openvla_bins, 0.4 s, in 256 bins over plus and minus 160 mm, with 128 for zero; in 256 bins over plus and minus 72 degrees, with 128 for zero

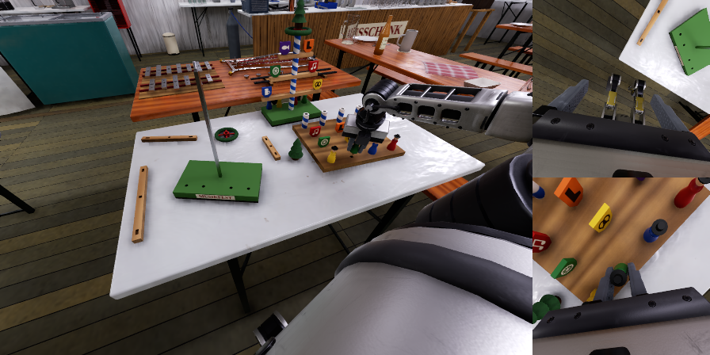R 292 -98 649, 12 43 89, 94 24 -24, 24. L -306 -17 153, 0 71 71, 79 -43 43, 110. Base. Head -38 45. Camera 450, 0 -71 -71

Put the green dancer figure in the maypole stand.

99 121 84 134 129 126 0 128 128 128 128 128 128 255 128 128 128 128 128
